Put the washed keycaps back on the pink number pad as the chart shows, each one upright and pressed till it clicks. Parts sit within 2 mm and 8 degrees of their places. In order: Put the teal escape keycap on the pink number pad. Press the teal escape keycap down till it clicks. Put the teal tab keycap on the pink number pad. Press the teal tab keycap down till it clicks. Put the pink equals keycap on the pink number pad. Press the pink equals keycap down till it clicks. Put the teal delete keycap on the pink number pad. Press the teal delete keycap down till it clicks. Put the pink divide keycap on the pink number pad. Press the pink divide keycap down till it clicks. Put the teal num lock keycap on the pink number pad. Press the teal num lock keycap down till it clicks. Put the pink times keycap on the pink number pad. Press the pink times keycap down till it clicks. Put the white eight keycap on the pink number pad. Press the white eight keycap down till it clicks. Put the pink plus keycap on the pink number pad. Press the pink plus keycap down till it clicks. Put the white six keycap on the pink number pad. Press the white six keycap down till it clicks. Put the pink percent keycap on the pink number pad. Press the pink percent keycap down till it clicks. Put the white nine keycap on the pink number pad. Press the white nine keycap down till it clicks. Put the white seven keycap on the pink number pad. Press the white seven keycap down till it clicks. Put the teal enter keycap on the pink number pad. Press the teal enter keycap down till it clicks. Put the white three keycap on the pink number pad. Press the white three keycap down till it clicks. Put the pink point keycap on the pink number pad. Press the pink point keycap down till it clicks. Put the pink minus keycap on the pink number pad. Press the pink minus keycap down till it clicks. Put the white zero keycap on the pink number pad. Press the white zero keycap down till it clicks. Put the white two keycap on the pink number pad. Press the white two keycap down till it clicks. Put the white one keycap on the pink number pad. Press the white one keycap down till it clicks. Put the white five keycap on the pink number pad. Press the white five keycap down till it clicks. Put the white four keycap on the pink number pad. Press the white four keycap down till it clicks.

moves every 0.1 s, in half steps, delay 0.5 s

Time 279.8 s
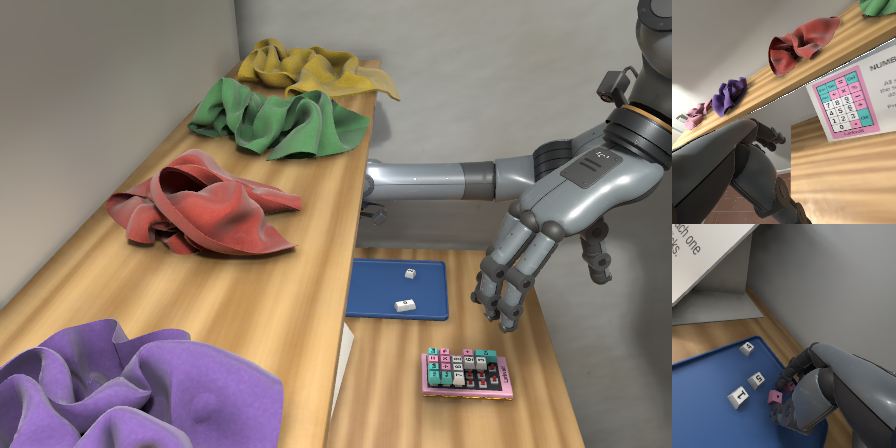C528 R486671521500600500402500479010t517528623i525565625m506544575r487540566e591607498 L544579370501600500595499532096t517513622i529394623m506393625r482393621e609542298

Rt500504500i499495500
Rt500504500i499494500
Rt500504500i499494500
Rt500501500i500497499
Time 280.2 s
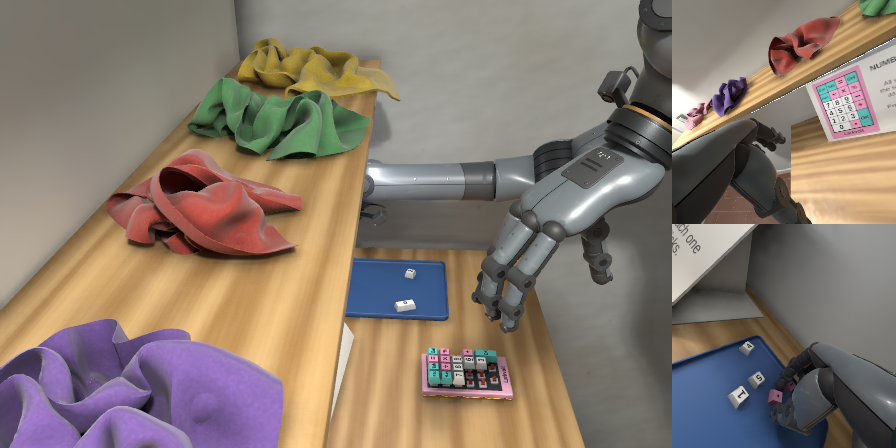C528 R486671521500600500402500479009t517528623i525564625m506544575r487540566e591607497 L544580370501600500595499532096t517513622i529394623m506393625r482393621e609542298

Rm500500499r500500499
Ri500499499m500500498
Rt501502499r500500498
hold
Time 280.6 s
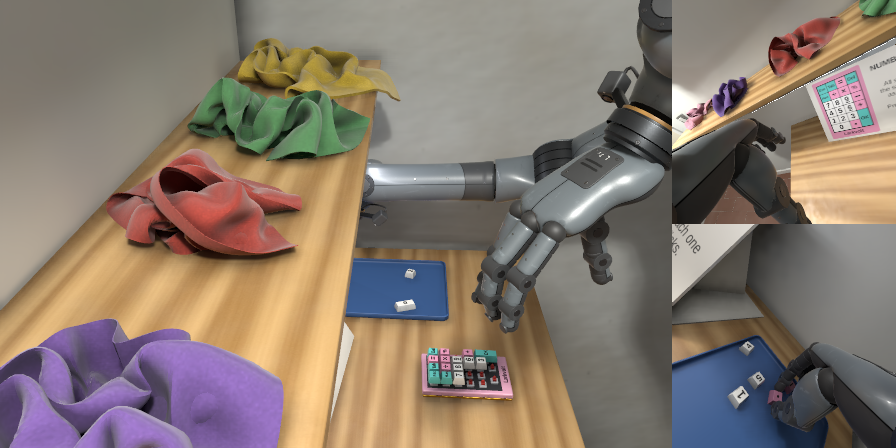C528 R486671521500600500402500479003t516531624i525559626m506544575r487540566e591607497 L544580370501600500595499532096t517513622i529394623m506393625r482393621e609542298

R500498500
R500486500
R502476500
R507476494500498500500
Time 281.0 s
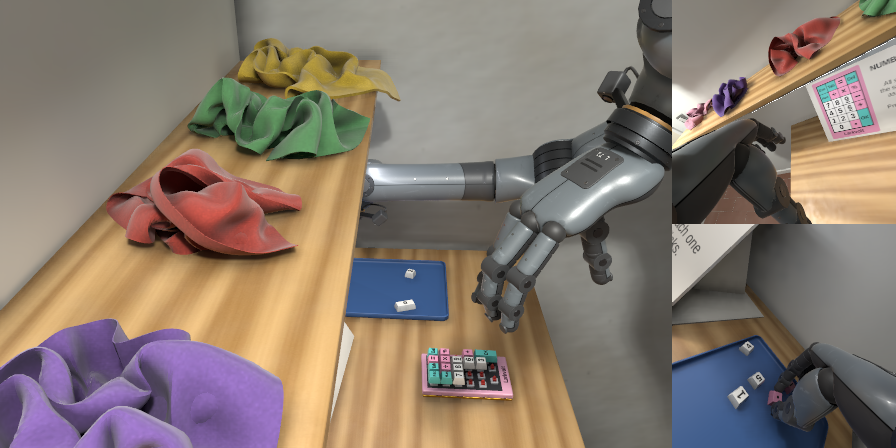C528 R486671521500600500402500479004t516531624i525559625m506544573r487540565e591607497 L544580370501600500595499532096t517513622i529394623m506393625r482393621e609542298

R517480486500492500500
R538480467500484500500
R558480446500476500500
R578482427500468500500
